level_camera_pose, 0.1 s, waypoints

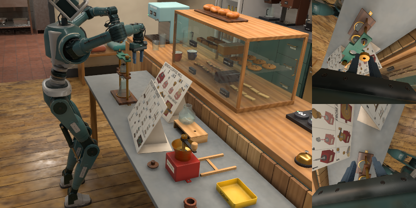R -96 646 2072, 0 100 0, -71 -1 -71, 47. L -231 582 2329, 30 92 -26, 68 -2 73, 27. Base. Camera 982, 1 42 91, 100 -3 0
R476661768500600500429499429047 L442645832530592474568498573027 B500500500

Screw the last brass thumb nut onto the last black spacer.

R476661768500600500429499430047 L441648831529592474569498572017
